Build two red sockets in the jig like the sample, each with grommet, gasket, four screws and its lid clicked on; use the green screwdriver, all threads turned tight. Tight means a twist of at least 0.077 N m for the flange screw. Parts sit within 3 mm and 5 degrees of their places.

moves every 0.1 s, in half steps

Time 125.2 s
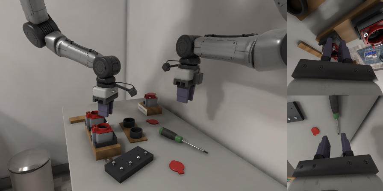C517 R537549399500600500563500577031e574496327 L466569408494600502467500406019e398496439

L504476487500494500500
L512470470500488500500
L522472444500478498500
L531480423499470496500
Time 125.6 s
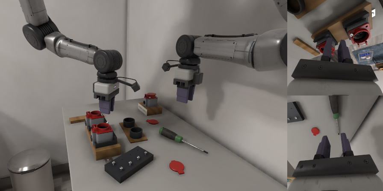C517 R537549399500600500563500577031e574496327 L469563400495600501478500403019e399498436

L536490406501464496500e533542436
L541498395501460496500
L543510394499458496500
L539522399499460496500
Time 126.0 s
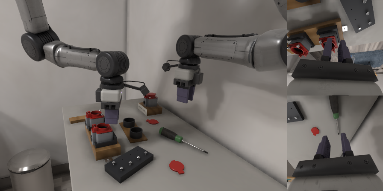C517 R537549399500600500563500577031e574496327 L477564378498600500507501400019e406507420

L535542410500464498500
L530558421500470498500
L523566438499476496500
L515562455499482496500e521508452
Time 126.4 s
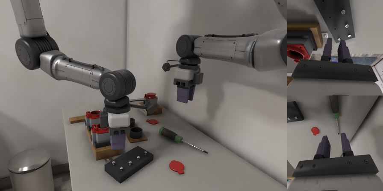C517 R537549399500600500563500577031e574496327 L483576363500600500527500404019e412513402

L508548474500490498500
L506530489500496500500
L501516496
hold
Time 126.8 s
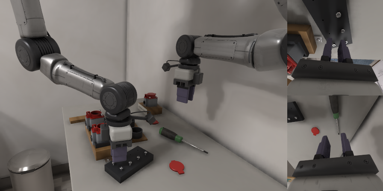C517 R537549399500600500563500577031e574496327 L484582360500600500530500405019e415513398

hold
hold
L500510502
L500520502
L502520500
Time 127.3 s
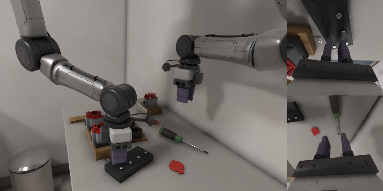C517 R537549399500600500563500577031e574496327 L484584360500600500530500405019e416513397

L502512500
L500506500
hold
hold
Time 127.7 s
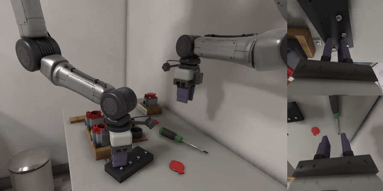C517 R537549399500600500563500577031e574496327 L484585360500600500530500405019e416513397

L500500500500500500481
hold
hold
hold
hold
